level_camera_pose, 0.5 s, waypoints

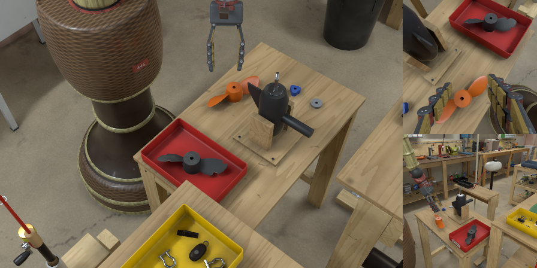R 32 995 979, -3 88 -46, -100 0 7, 68. Camera 1162, -3 81 59, 100 4 0
R508749495497588454400500507068

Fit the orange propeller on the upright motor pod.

R514760505505589455400501491068
